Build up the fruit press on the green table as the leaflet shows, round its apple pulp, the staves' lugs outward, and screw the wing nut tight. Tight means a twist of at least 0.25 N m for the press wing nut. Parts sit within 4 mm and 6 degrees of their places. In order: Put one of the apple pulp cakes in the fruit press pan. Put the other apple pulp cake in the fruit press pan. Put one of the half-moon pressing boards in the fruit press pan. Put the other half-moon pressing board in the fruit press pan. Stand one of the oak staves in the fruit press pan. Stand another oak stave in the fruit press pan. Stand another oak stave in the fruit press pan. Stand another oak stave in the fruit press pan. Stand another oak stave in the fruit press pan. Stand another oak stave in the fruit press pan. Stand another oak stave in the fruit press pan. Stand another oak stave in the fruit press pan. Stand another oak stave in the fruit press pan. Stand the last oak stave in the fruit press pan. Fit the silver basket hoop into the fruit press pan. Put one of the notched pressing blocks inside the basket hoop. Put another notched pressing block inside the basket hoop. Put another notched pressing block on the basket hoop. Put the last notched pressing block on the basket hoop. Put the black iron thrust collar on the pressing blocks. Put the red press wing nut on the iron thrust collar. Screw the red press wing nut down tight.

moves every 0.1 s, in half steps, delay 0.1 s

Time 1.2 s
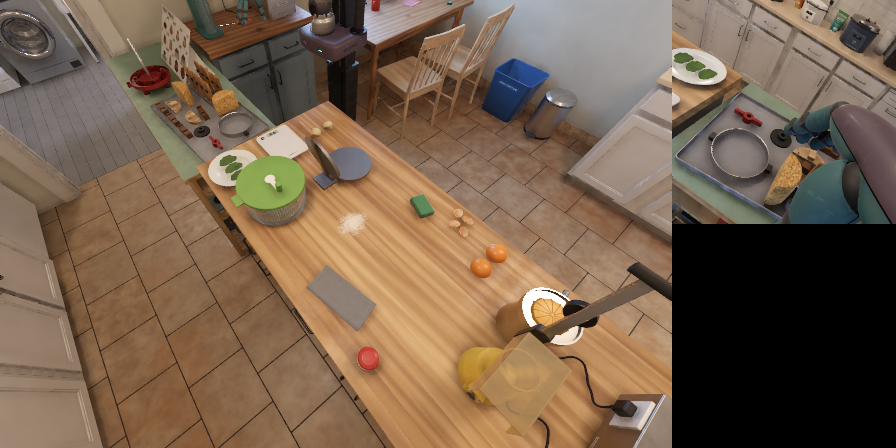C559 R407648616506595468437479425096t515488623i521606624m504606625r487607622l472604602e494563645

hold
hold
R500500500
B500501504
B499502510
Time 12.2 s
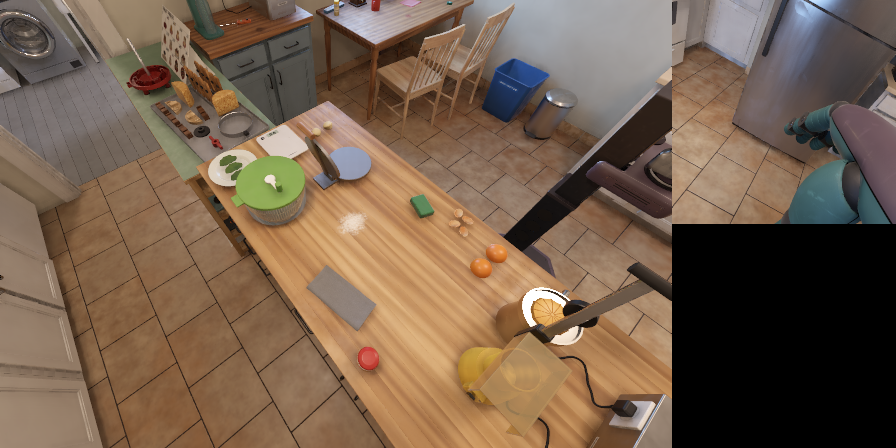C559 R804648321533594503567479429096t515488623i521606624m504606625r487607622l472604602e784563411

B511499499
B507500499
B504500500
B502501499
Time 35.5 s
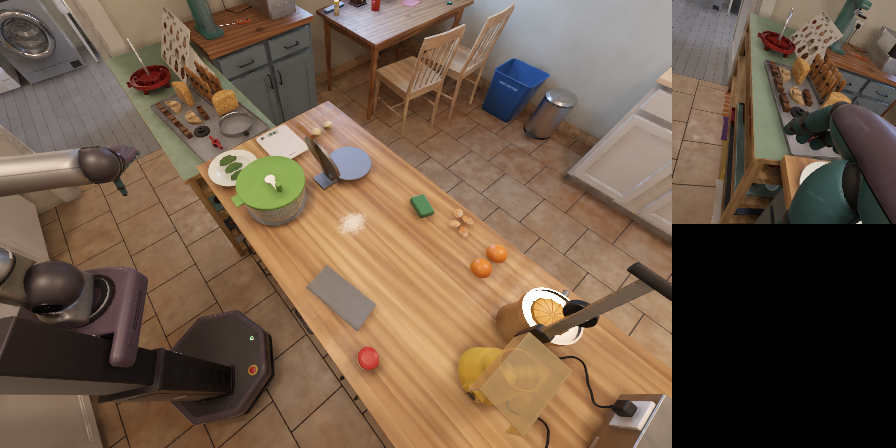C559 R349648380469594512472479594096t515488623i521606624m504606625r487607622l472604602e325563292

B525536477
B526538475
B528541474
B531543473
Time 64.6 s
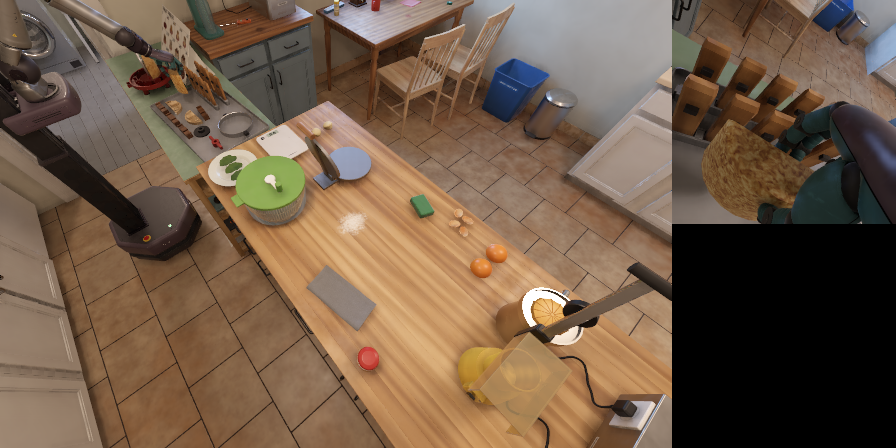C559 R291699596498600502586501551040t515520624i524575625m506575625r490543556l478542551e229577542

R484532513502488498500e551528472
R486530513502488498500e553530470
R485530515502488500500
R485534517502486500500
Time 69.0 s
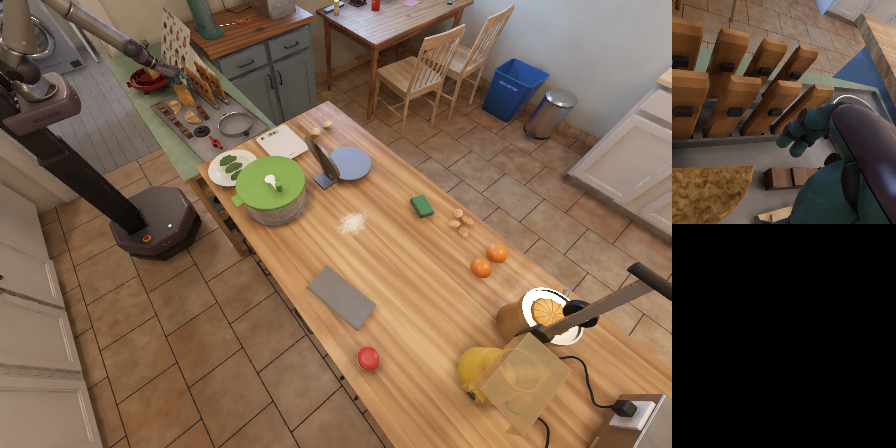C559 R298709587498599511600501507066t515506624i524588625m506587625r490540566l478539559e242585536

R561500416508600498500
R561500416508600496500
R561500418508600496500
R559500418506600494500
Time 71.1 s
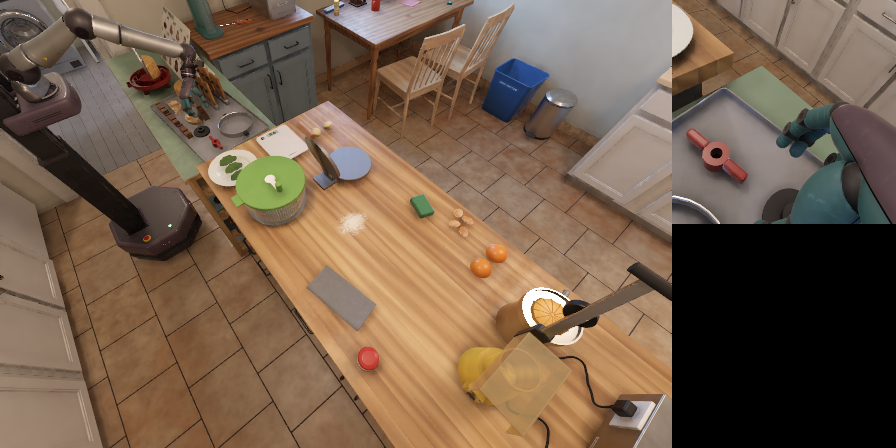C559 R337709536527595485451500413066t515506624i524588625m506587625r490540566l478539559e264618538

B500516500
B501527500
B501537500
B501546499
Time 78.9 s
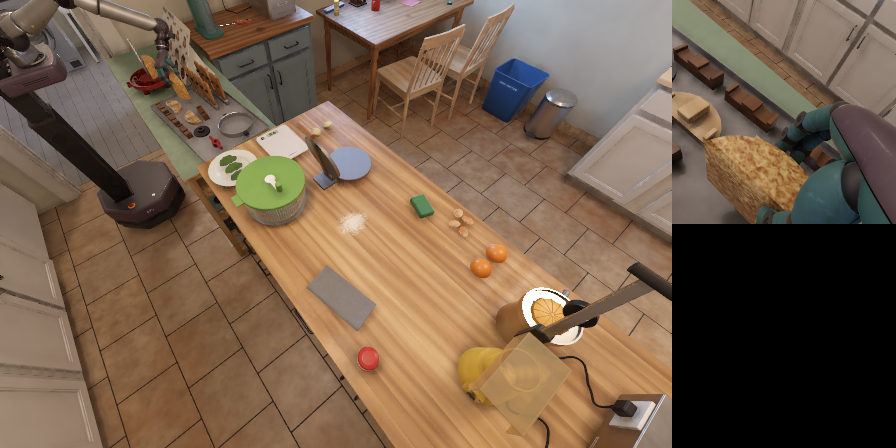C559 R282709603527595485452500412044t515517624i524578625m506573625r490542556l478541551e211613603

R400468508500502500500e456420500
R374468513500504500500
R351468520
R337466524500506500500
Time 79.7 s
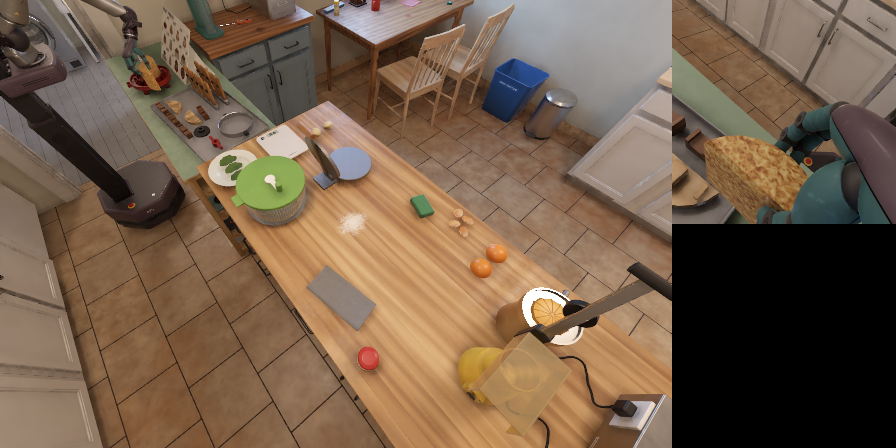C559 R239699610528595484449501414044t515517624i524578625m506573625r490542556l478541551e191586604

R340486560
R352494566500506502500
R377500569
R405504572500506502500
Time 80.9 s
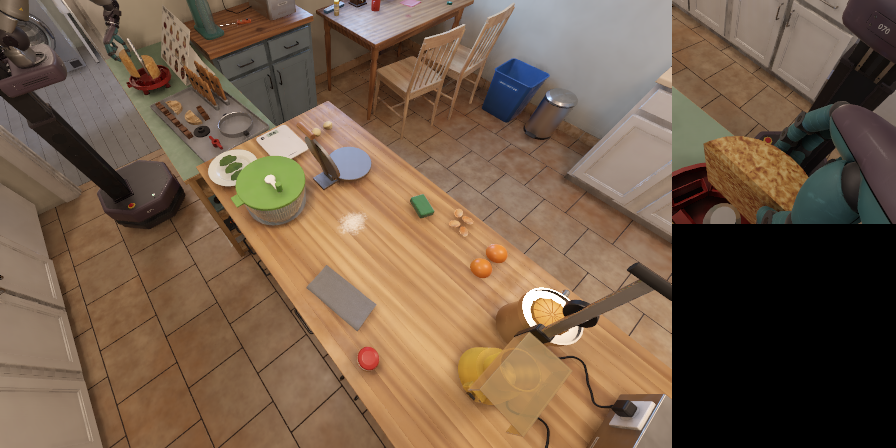C559 R208700641525595482443500418043t515517624i524578625m506573625r490542556l478541551e186588619

hold
hold
hold
Rt503518497i498491499r500501500
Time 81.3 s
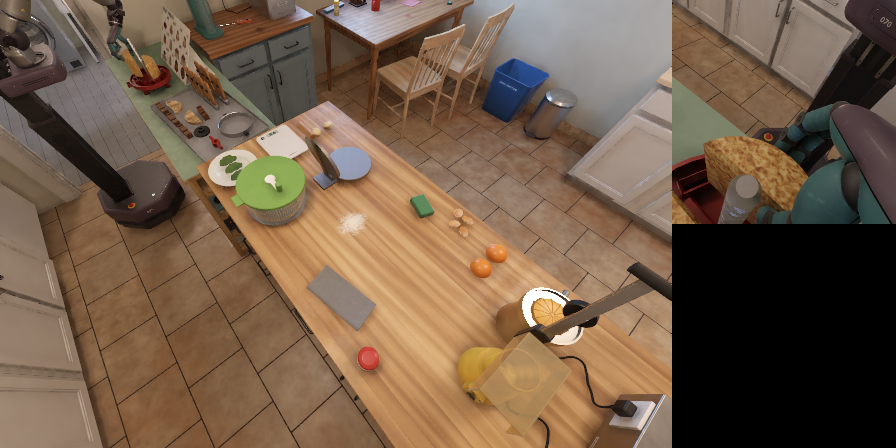C559 R210700643525595482442500418043t515517624i524578625m506573625r490542556l478541551e188590620

hold
R500498498
hold
hold
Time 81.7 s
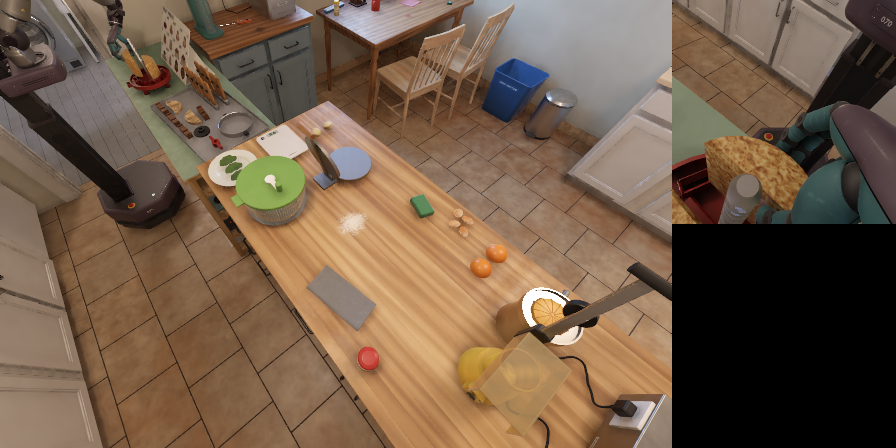C559 R210700643525595483442500418043t515517624i523578625m506573625r490543556l478541551e188590620

R512508496502502498500
R522520495502502496500
R522528495502502496500
R512530496
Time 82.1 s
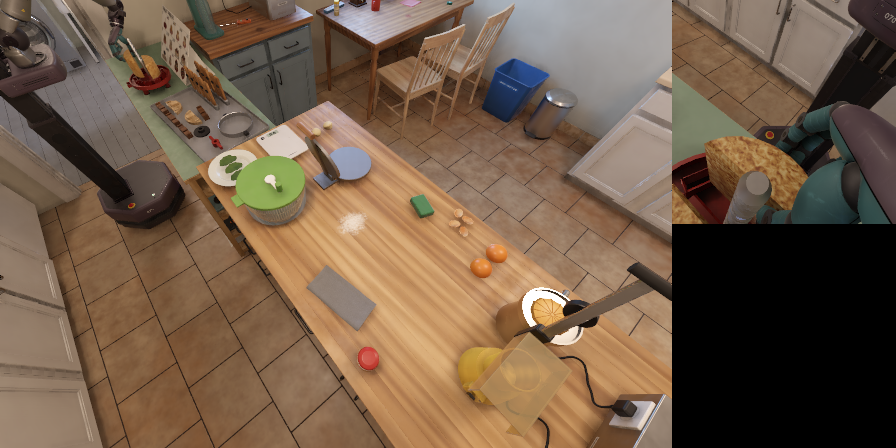C559 R212702643526595483442501419043t515518624i523578625m506574625r490543556l478541551e189591620

R504530496
R500532498500500498500
R494534504492500494500
R492534512486500491500
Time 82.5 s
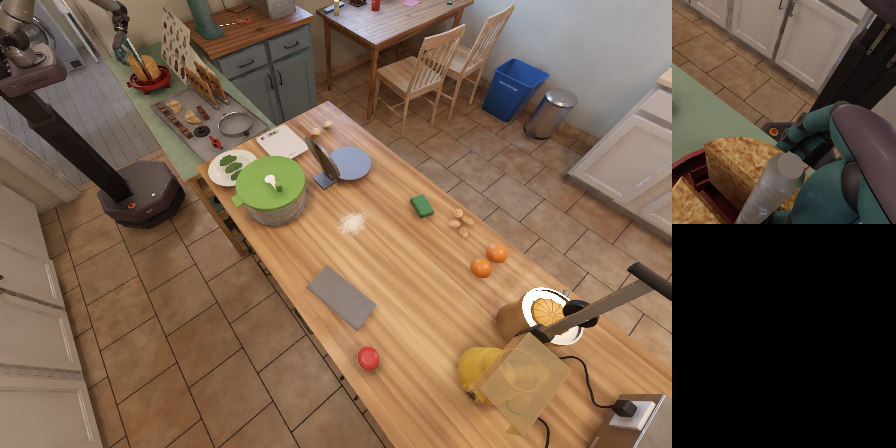C559 R213707643527595483442502419043t515518624i523578625m506574625r490543556l478541551e191594622

R490524512488500490500
hold
hold
hold
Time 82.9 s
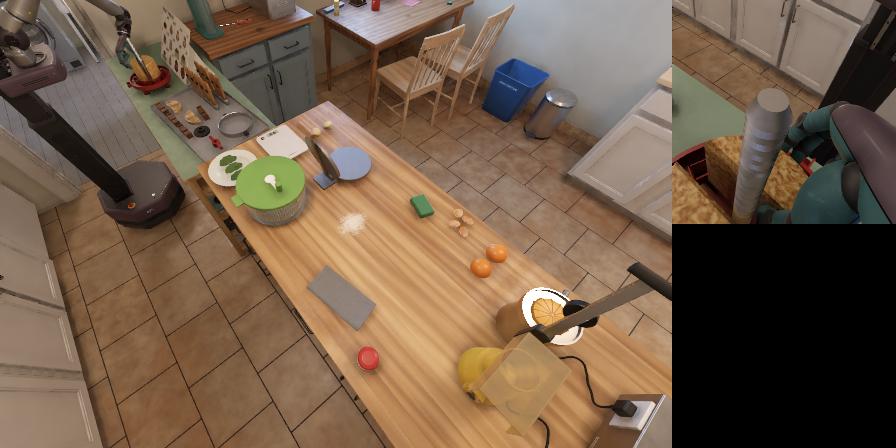C559 R213712644531592477442499419043t515518624i523578625m506574625r490543556l478541551e191599628

Rt501517497i500491499
hold
R500502498t500509499i500495499m500496499
Rt501500500i499500500m499500500
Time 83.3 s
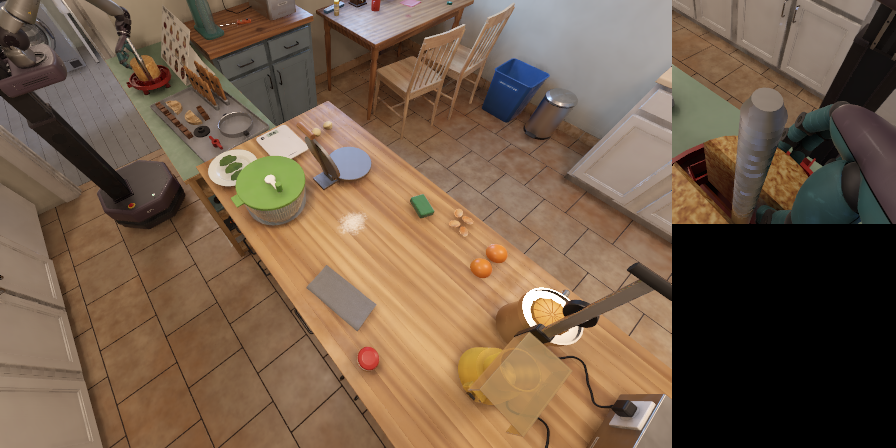C559 R213712644532592477442499419043t515518624i523578625m506573625r490543556l478541551e191599628

Rt500498500i499502500m500502500
Rt500497500i499504500m500504500
Rt500492500i500510500m501513500r500499502l500499501
Rt499491500m501513500r500499504l501497503
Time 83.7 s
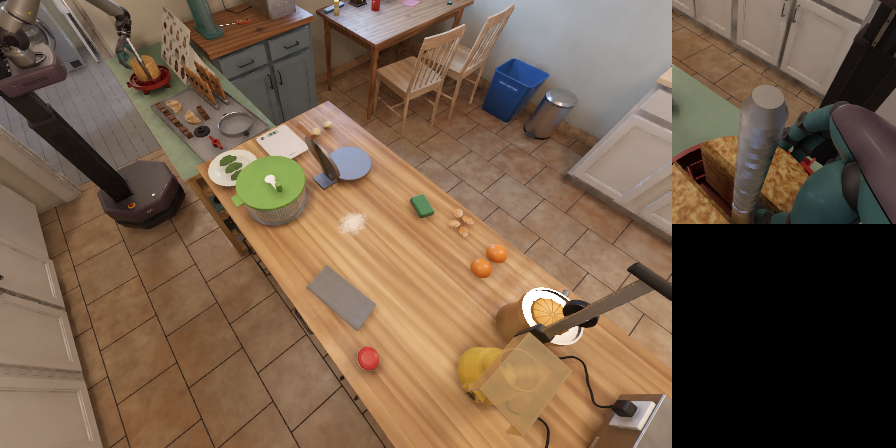C559 R213712644531592477442499419049t516514624i523581625m506576625r490543556l478541551e191599628

Rt499494500i501503500m500507500r500499503l500498505
Rt500499500m500501500r500499506l500499503
R498478498t500501500i501498500r500499505l500500502
R498446498r500499505l501500502
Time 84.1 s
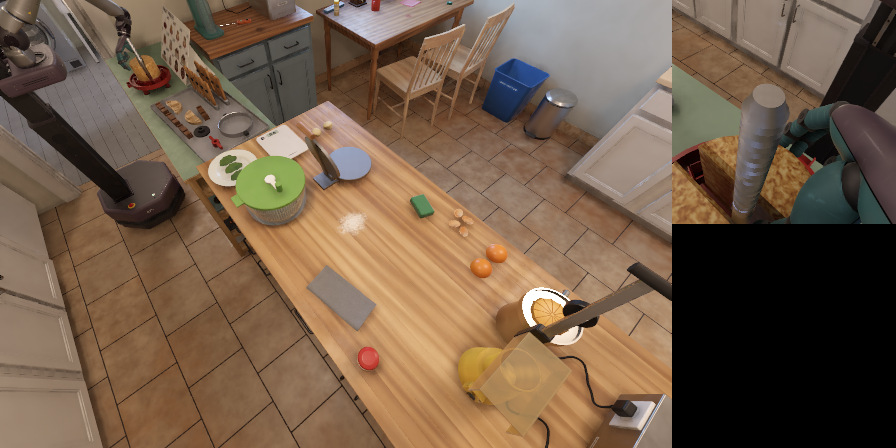C559 R213712644531592477442499419066t515506624i523587625m506587625r490541561l478539555e192599628

R500404498r500500502
R500366496r500500501l501500502
R500342496r500500501l500500502
R500334496
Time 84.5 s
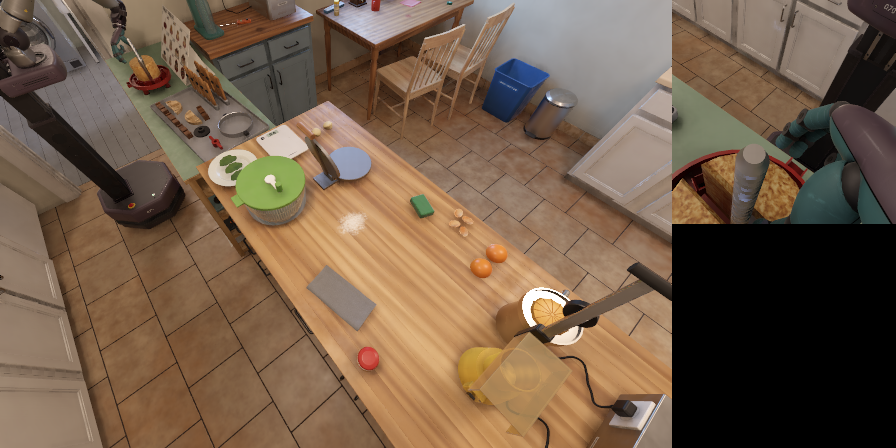C559 R213700644532592477442500419064t515507624i524587625m506587625r490540565l479539558e187591623

R506352492498498500500
R515384481498494502500
R539424462500484504500
R568462437502472506500
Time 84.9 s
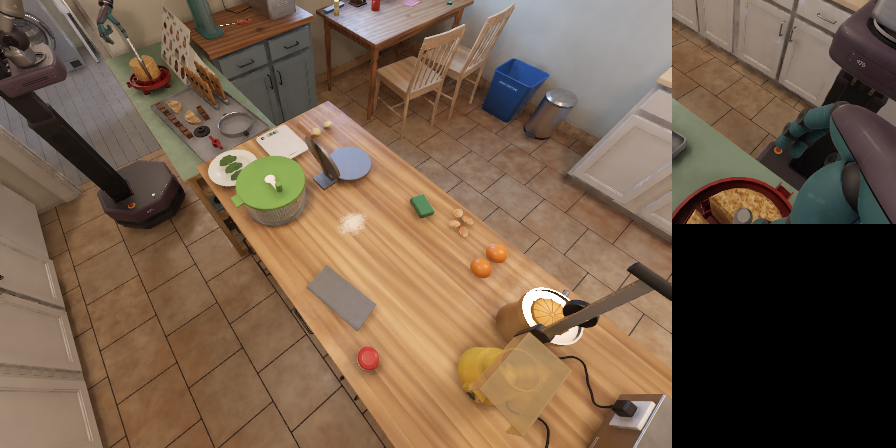C559 R213676644532592477443499418064t515507624i524587625m506587625r490540566l478539559e178580615

R591498416504460508500
R606532402504454510500
R614556397504450510500
R618570395502448510500
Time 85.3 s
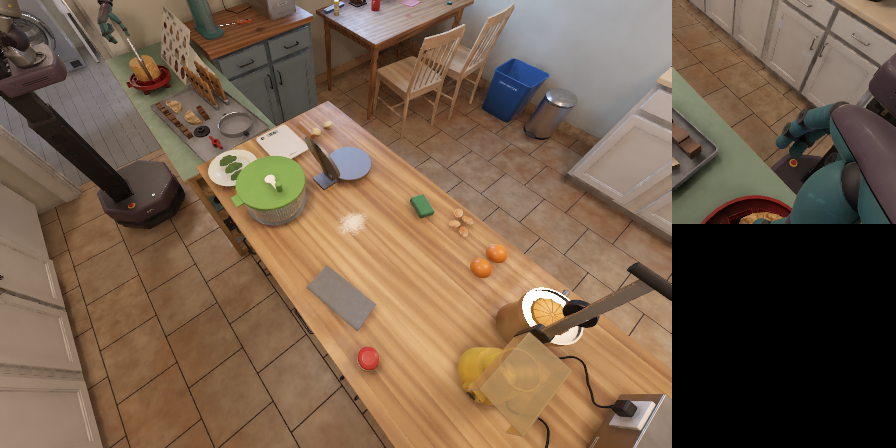C559 R226673632531594485459499409064t515507624i524587625m506587625r490540566l478539559e178577607

R618578395502448510500
R618580393502448512500
R618582393502448512500
R618582393500448512500
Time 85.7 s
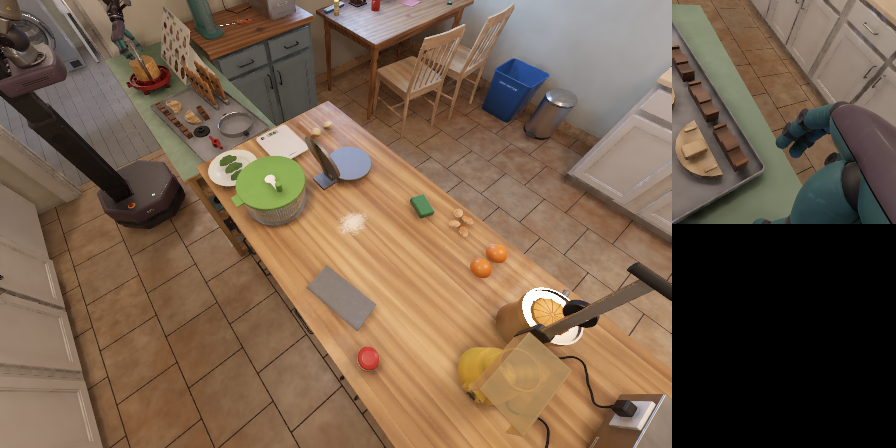C559 R245685616528596495487499401064t515507624i524587625m506587625r490540566l478539559e184580600

R620584393500448510500
R620584395498448510500
R620584395498448510500
R618584395496446510500e564568447
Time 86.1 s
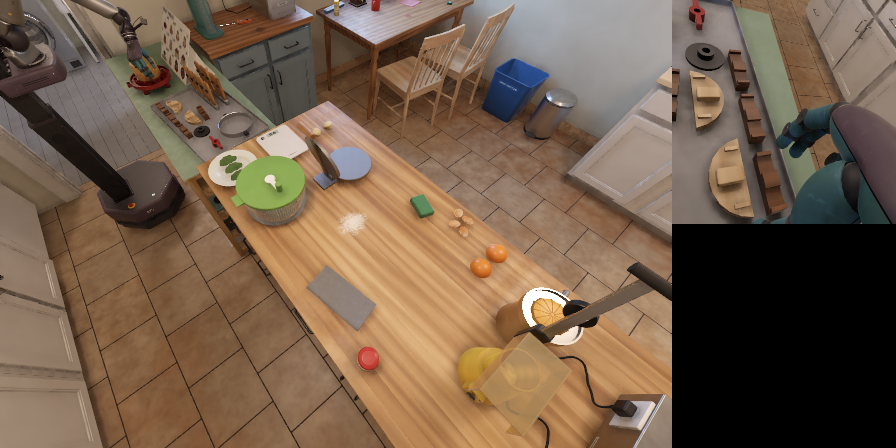C559 R267700597520598503519500402064t515507624i524587625m506587625r490540566l478539559e196589589

R618584395496446510500e564576445
R618582397496448510500
R618582397494448508500
R618582399494448508500
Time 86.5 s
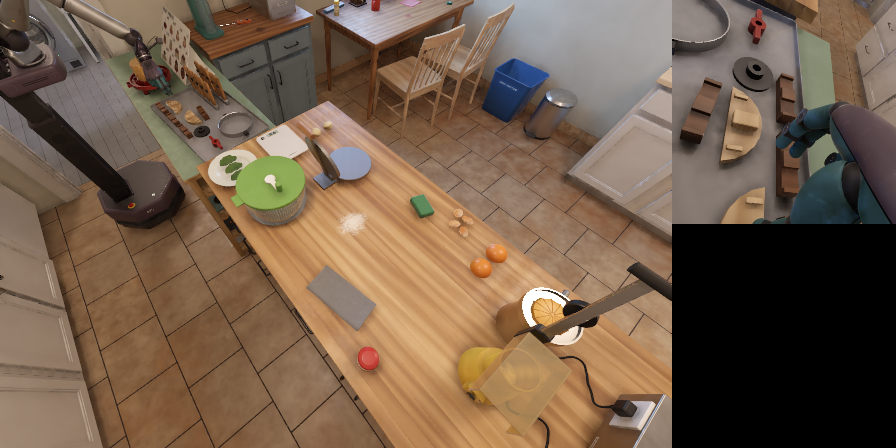C559 R286714580511599506547500412064t515507624i524587625m506587625r490540566l478539559e206602579

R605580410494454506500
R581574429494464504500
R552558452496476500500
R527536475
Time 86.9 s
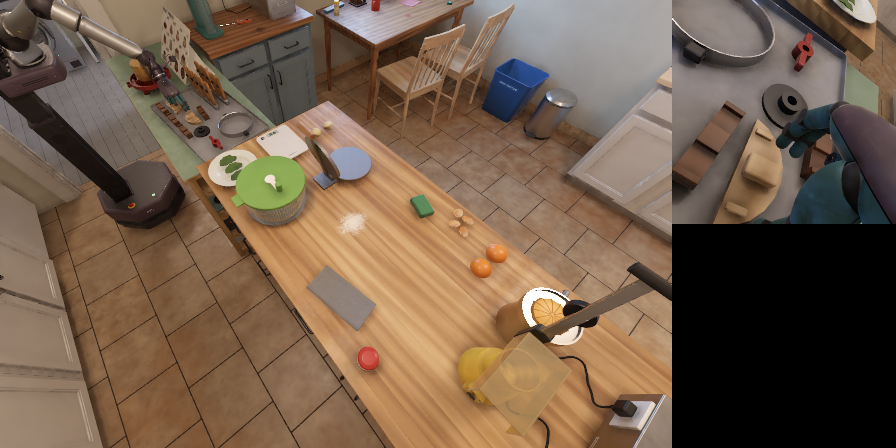C559 R301725567505600505566501425064t515507624i524587625m506587625r490540566l478539559e212616570

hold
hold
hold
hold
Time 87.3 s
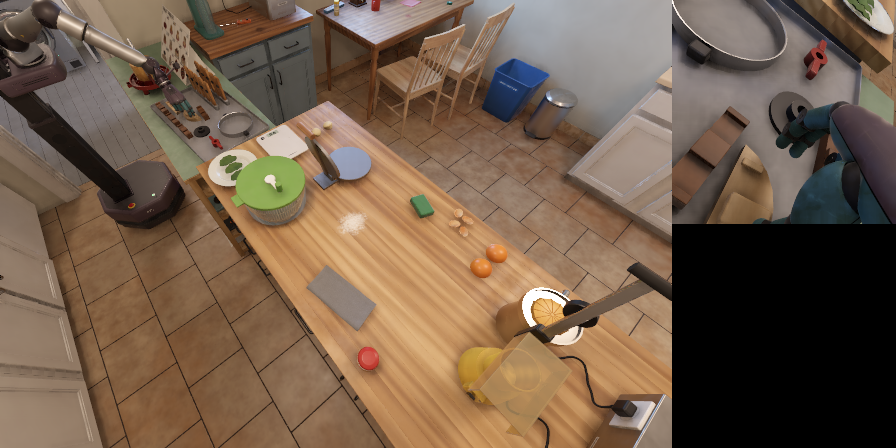C559 R305730564505600505570500429064t515507624i524587625m506587625r490540566l478539559e214621568

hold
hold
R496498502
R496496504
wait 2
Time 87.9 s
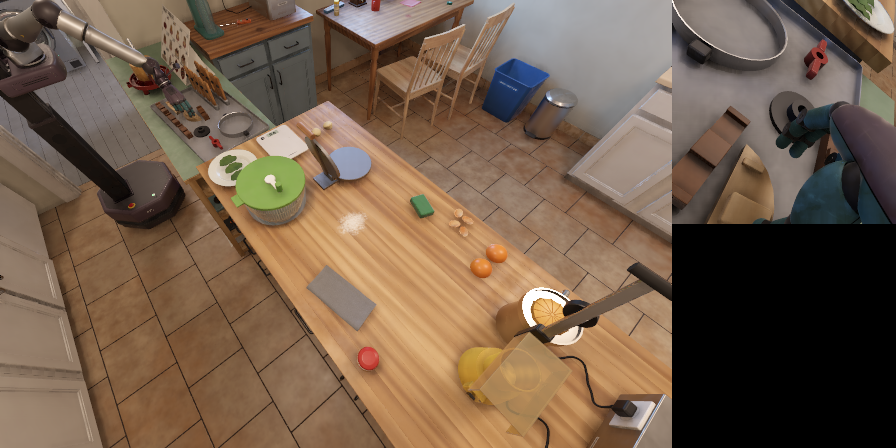C559 R305730564505600505570500429064t515507624i524587625m506587625r490540566l478539559e214621569

hold
R487494515t500506500i500494500m500494500
R479490529500498502500t500512500i500488500m500488500
R473492537t500512500i500488500m500488500
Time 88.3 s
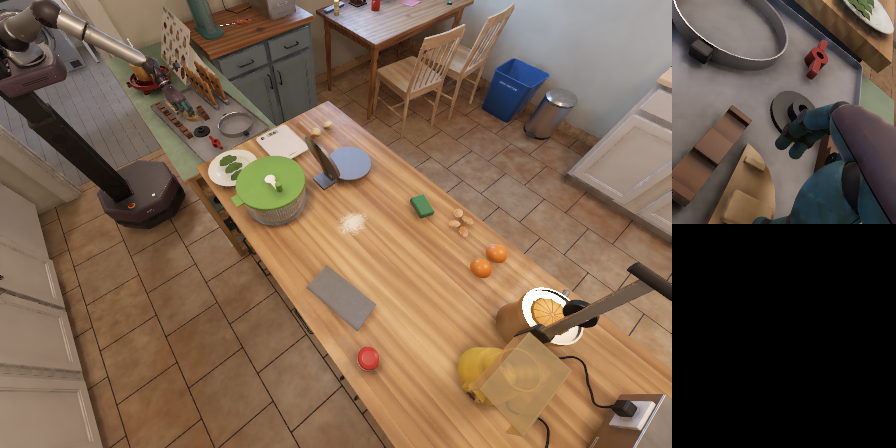C559 R304730565505600505570500429057t515510624i524583626m506583626r490540566l478539559e214621569

R475498533t500504500i500499500m500498500r500500499
R483502523500498500500t501512498i499495499m500494498r500500497l500501499
Rt500501500i500497500m500498500r500500499l500500501
Rt500510498i499491499m500492498r500500499l501500499
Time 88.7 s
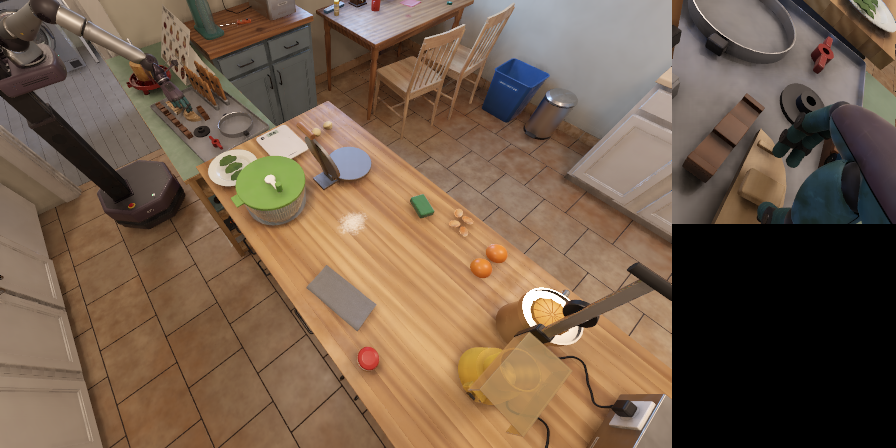C559 R301730570505600505571500430034t516524624i523573625m506572625r490540564l478539559e213618572

Rt499497501i500500501m500501501r500500502l501500501
hold
Ri501503500l500500501
R496506500
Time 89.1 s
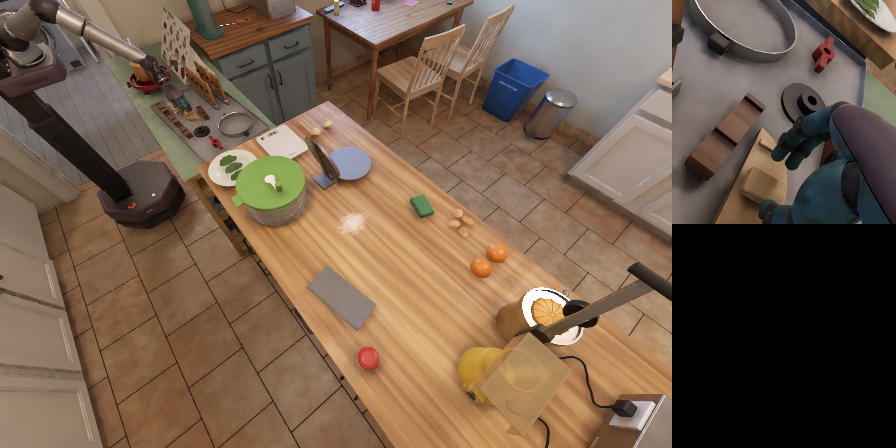C559 R301730570505600505571500430035t515522624i523572626m506573625r490540566l479539560e213618572

R496518500
R496530500
R496536502
R498532502
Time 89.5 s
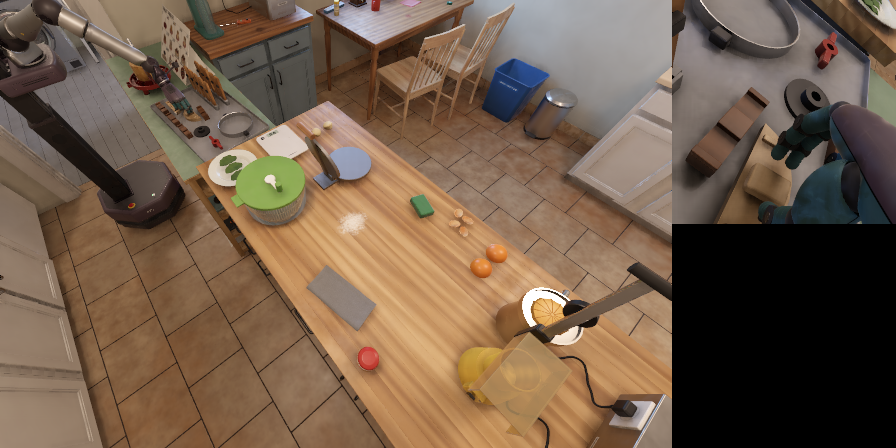C559 R300733570504600505571500430037t515521625i524573625m506573625r490540566l479539560e214619572

hold
hold
hold
hold
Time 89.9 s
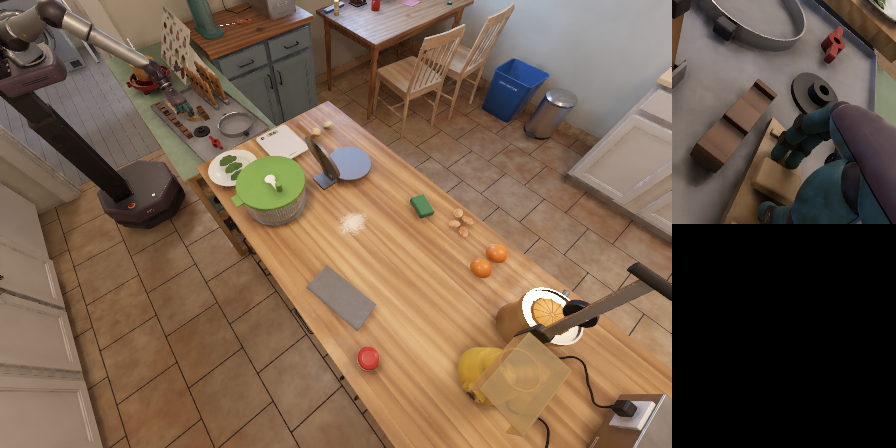C559 R300737571505600505571500430037t515521625i524573625m506573625r490540566l479539560e215622573

Rt500507500i500496500m500495500
hold
Rt500506500i500496500m500495500
Rt500505500i500496500m500495500
Rt500505500i500496500m500495500
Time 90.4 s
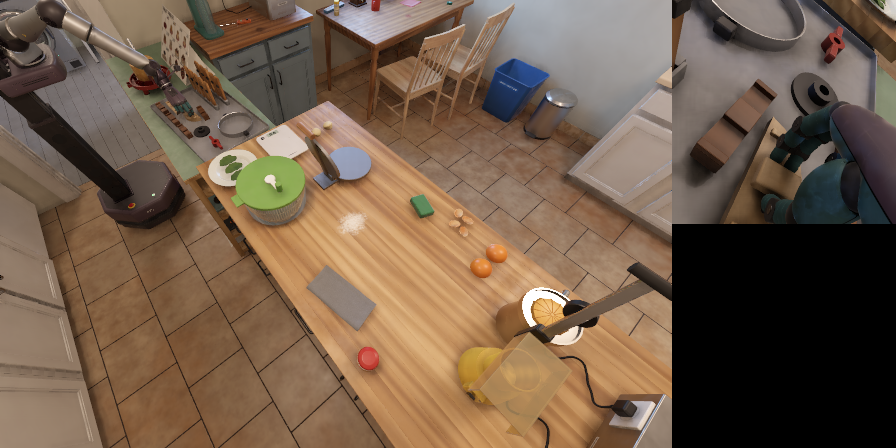C559 R301737571505600505571500430024t515528625i524568625m506568626r490540566l479539560e215622573

Rt500500499i500495500m500499499
Rt501506498i499498499m500497498
Rt502516495i499495498m500493497r500500497l500500498
Rt503526491i498491497m500489496l501500497
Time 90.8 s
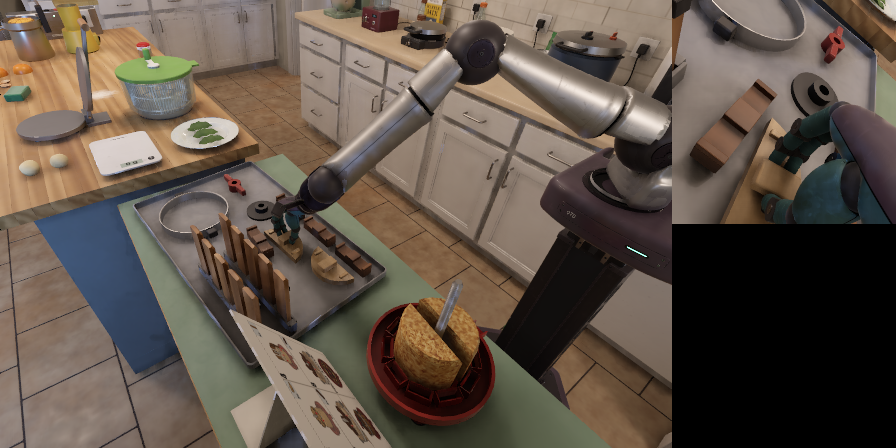C541 R474658420495600495433500574022t515528624i524566625m506566625r490540566l479539560e559544413

Rt503526491i498489497m499488496r500500497
R504494500r500500497l501501497
R504480500t502524491m499487495r500500497
R502464500i499488496r500500497l500500498
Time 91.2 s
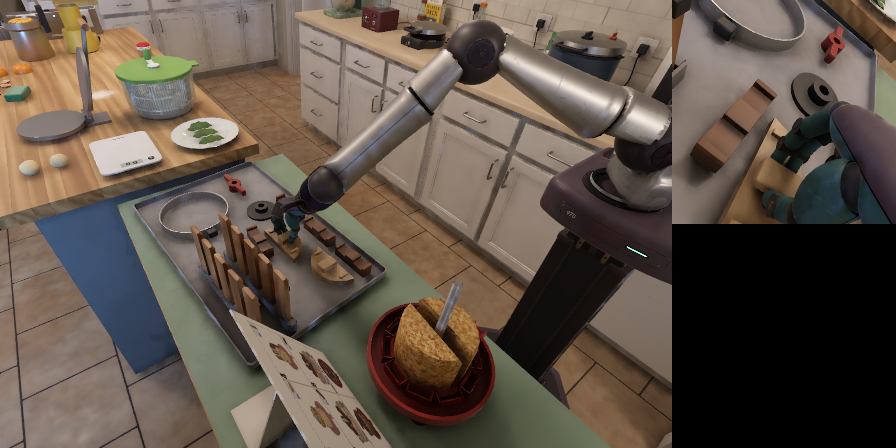C541 R474658420495600495433500574020t515531624i523567625m506566625r490540562l479540556e559544413

R502448500r500500497l500500498
R504444500
R502456500i499488497r500501497l500501498
hold
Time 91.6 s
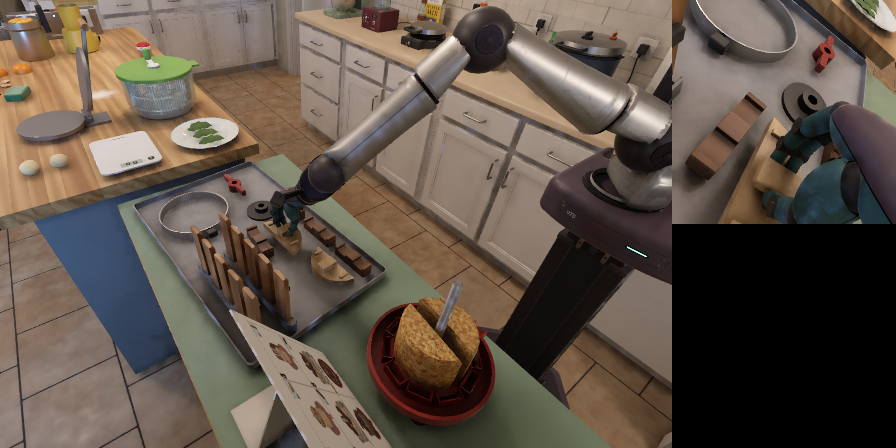C541 R474651420495600495433500574020t515531624i524566625m506566625r490540559l479540553e561540414

hold
Rr500501499l500501499
hold
R504496500
R515488491r499501499
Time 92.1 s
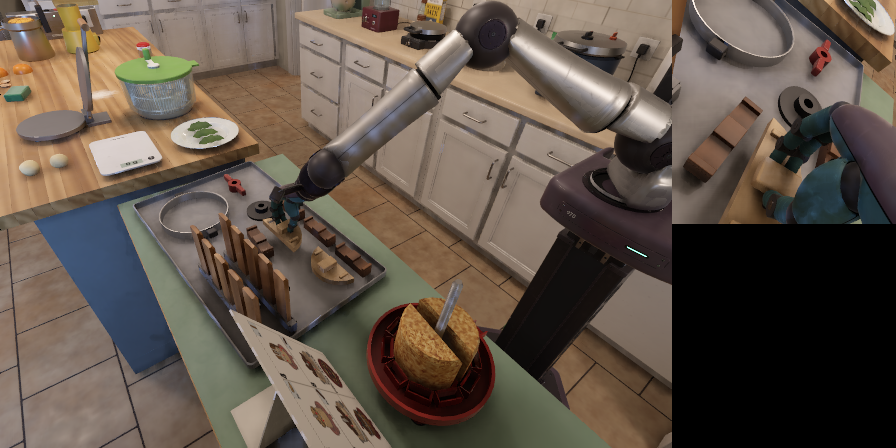C541 R474649420495600495433500574020t515531624i524566625m506566625r490542557l478542551e562538415

R536472473
R564454450500504500500
R592440427
R613434415500506500500e553398441
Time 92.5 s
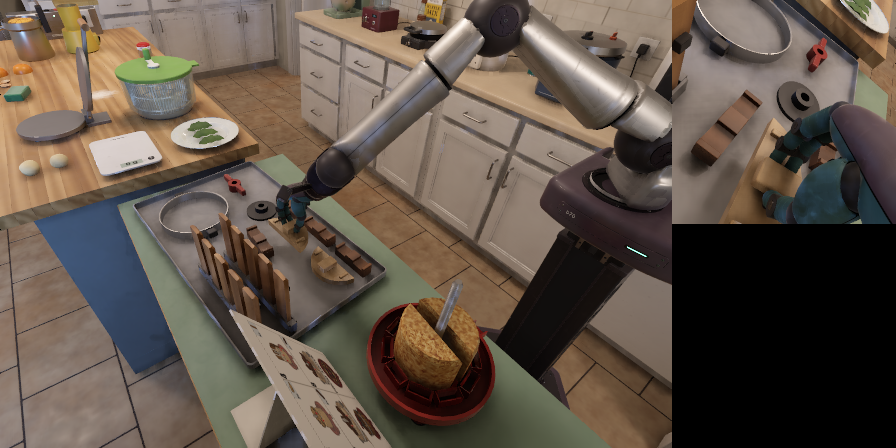C541 R480645415495600495433500575020t515531624i524566625m506566625r490542556l478542551e564532413

R624432408500506500500e561398438
R630432408500506500500e569404441
R632432407500506500500e574410449
R632432409500506500500e576418455
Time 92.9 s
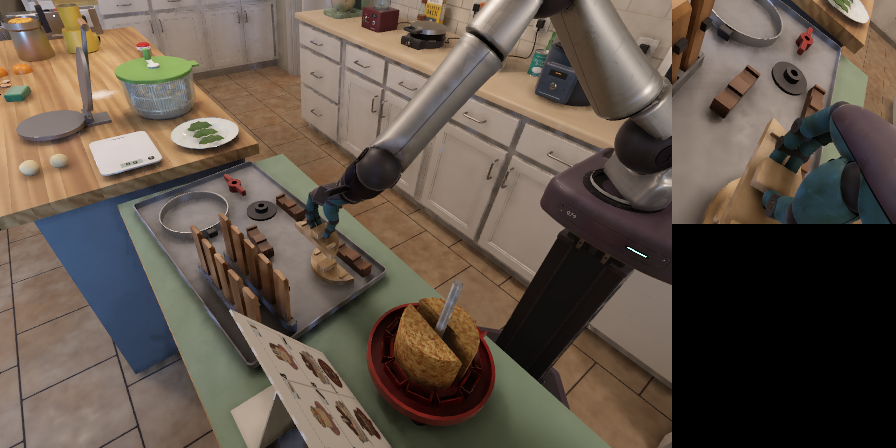C541 R502633398494600495436500577020t515531624i524566625m506566625r490542556l478542551e576512401

R632432409500506500500e581424460
R632432407502506500500
R634434407502506500500
R634442405500506498500t501523491r500501500
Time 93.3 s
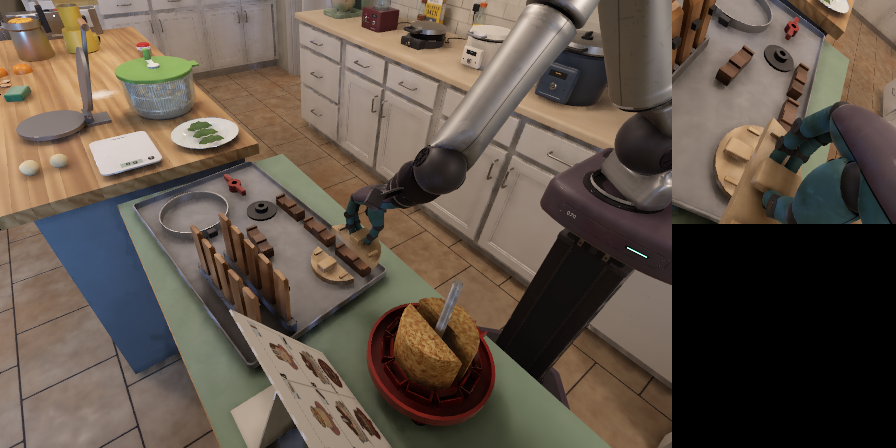C541 R523622383493600496439499579020t515531624i524566625m506566625r490542556l478542551e590500394

R636458403500506498500
R635476399500508498500
R635488395500508500500
R626496390500508500500
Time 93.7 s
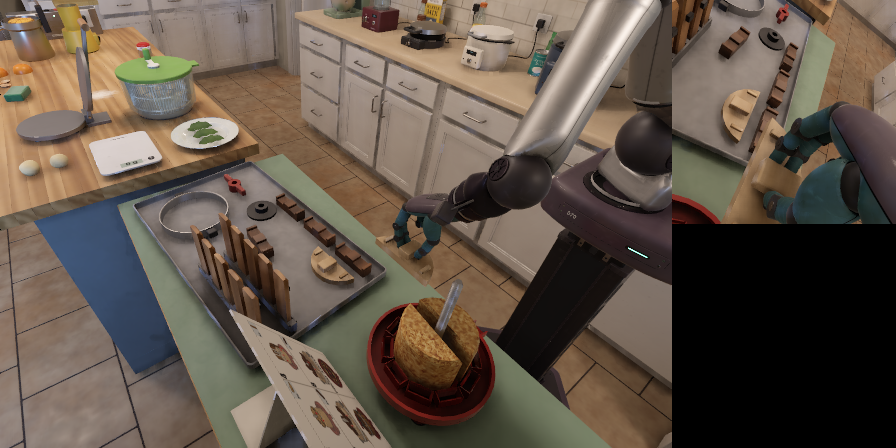C541 R544616366493600496442499582020t514531624i524566625m506566625r490543556l478542551e599495388

R612500389500510500500
R585506396500510498500
R548512407500510498500
R520514432500508498500
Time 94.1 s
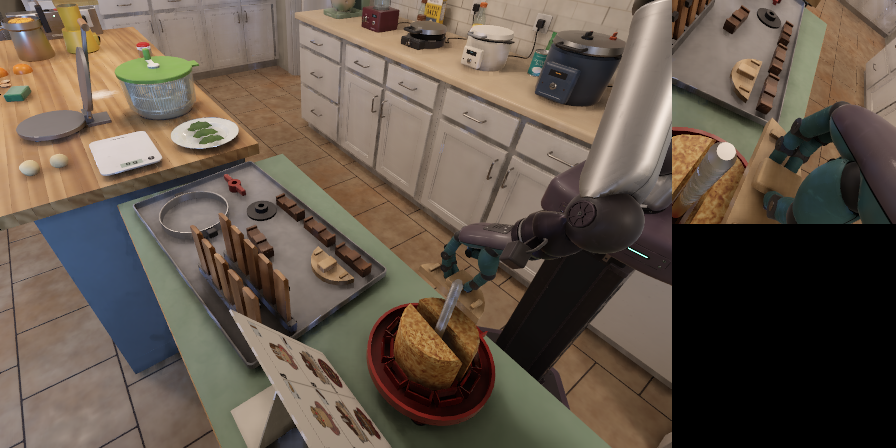C541 R558617351492600497446498584020t514531624i524566625m506566625r490543556l478542551e600495381

R504510461
R503504484500502500500
hold
hold
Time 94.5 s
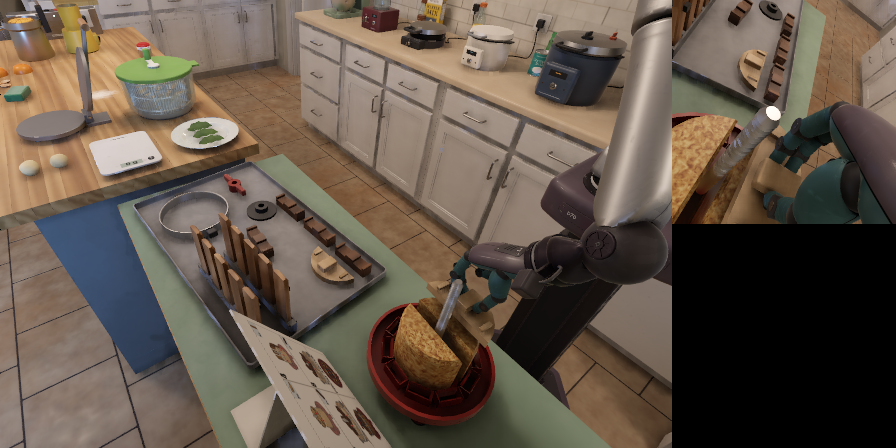C541 R559618344492600497449498586020t514531624i524566625m506566625r490543556l478542551e596499375

hold
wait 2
R499498506
hold
R499500506
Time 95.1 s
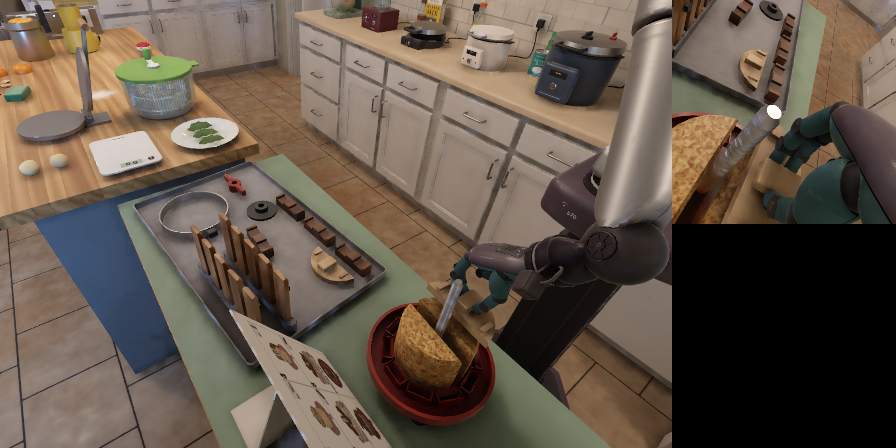C541 R559618344492600497448498586020t514531624i524566625m506566625r490543556l478542551e596499375

hold
hold
hold
R494508499500502500500
R487518495500506502500
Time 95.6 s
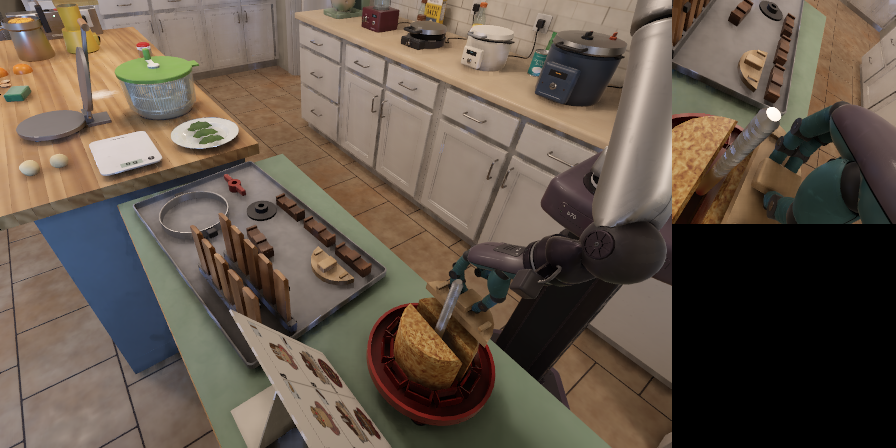C541 R559619344492600497449498586020t514531624i524566625m506566625r490543556l478542551e595499375

R487526495
R492526497
R498518500
hold
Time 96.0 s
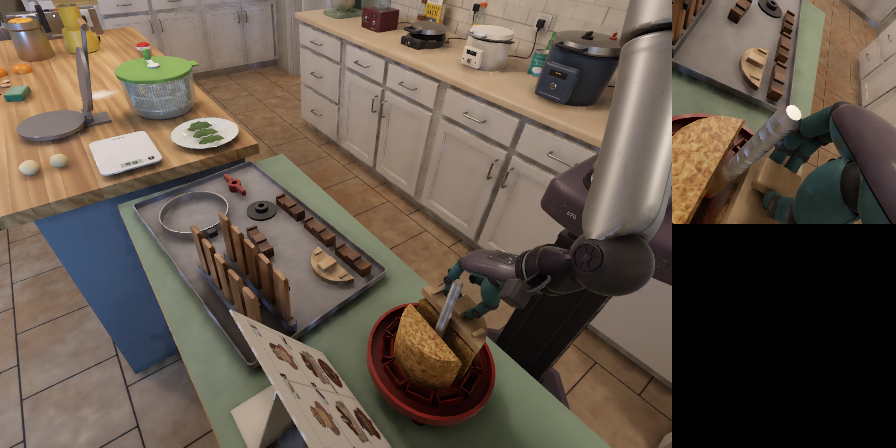C541 R557623343492600498451498587020t514531624i524566625m506566625r490543556l478542551e592502372

hold
Rt503523492i498488496
hold
hold
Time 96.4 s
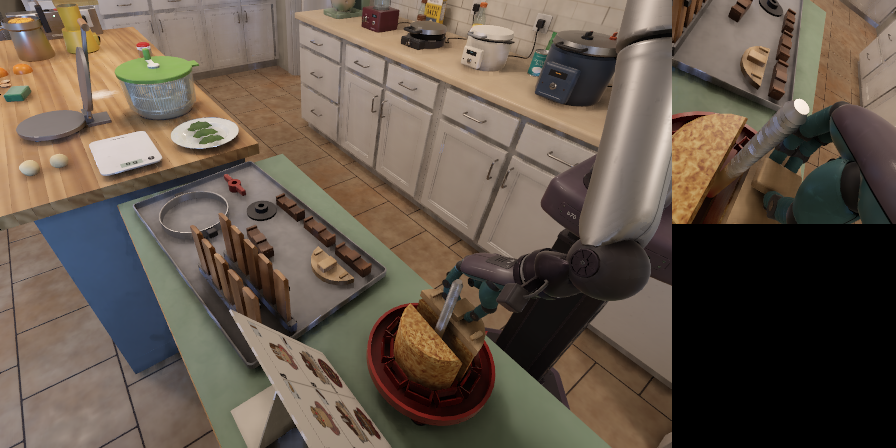C541 R557623343491600498451498587020t514530624i524566625m506566625r490543556l478542551e592502372

Rt501512497i499494498m500494498
Rt499500500i501500500m500500501
Rt500498500i500502500m500502500
Rt500497499i500504500m500504499
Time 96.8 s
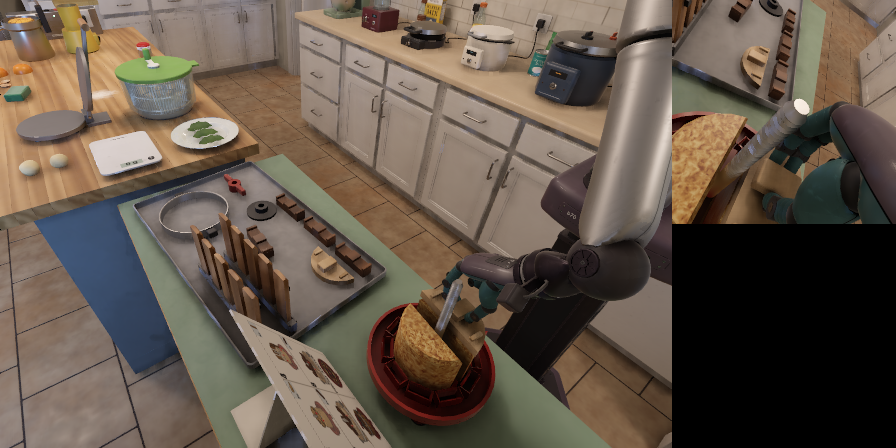C541 R557623343491600498451498587023t514528624i524566625m506567626r490543556l478542551e592502372

Rt500492499i500508500m500508499r500499502l500499501
Rt501492500i500506500m500506500r500500504l500498504
Rt501495500i500503500m500503500r500499504l500499503
R500500502r500497504l501498503
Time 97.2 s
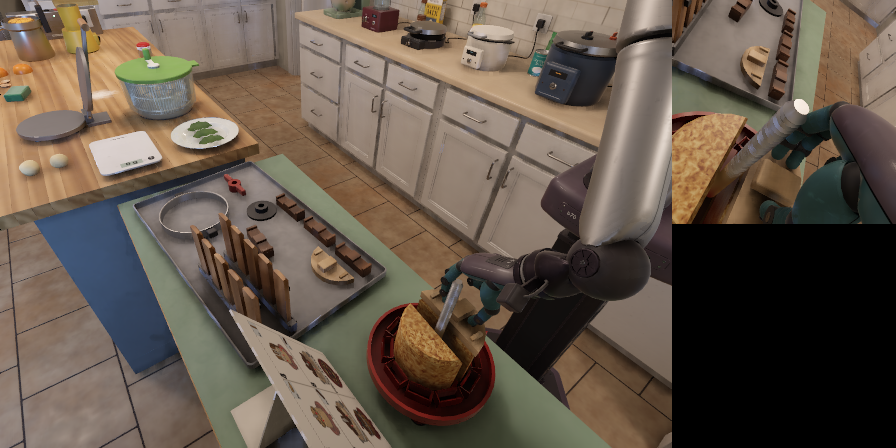C541 R557623343491600498451498587038t514521624i524574625m506574625r490542559l478540554e592502372

R500482504500498500500t500500501r500498504l501498503
R498446504500496500500r500498503l501499503
R491416513500482500500r500500502
R478402526500462500500r500500502l500500501
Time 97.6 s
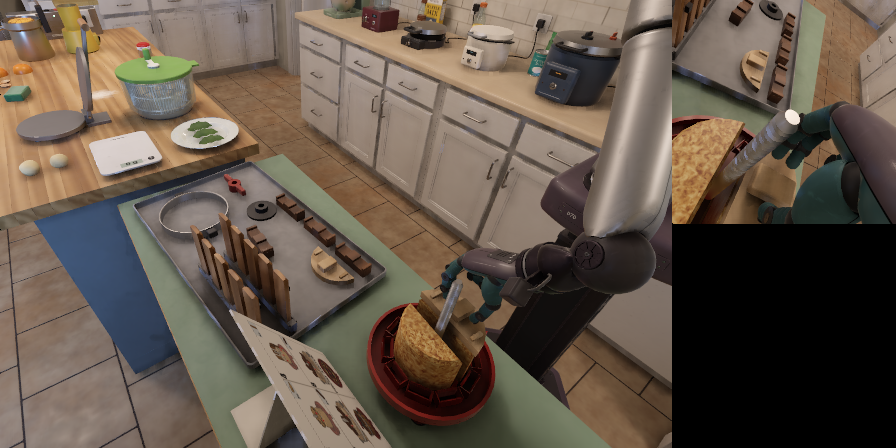C541 R556619343491600498449498586038t515520625i524574625m506574625r490539564l479538558e593501373

R465416539500440498500l500500501
R454446548500422498500r500500502l500500501
R445484555500410500500
R441516560500402502500l500501501
